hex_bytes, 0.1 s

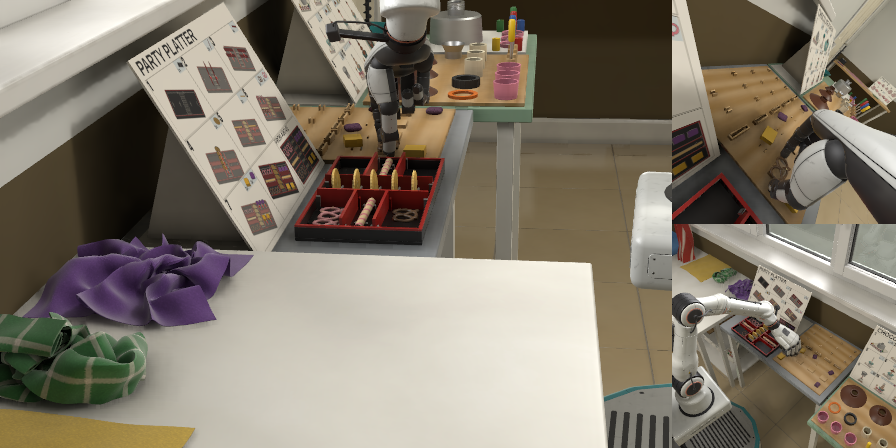R 64 505 1721, 0 100 0, -10 0 100, 24, tips 22 35 177, 22 100 178, 9 61 105, -14 57 94, -30 55 85. Base. Camera 1266, -1 35 94, 100 4 0

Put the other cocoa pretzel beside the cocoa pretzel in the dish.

8027FD804800800800EFD8018157F67FF7F07F78017F97DF8008007E77FE8007E5800800800
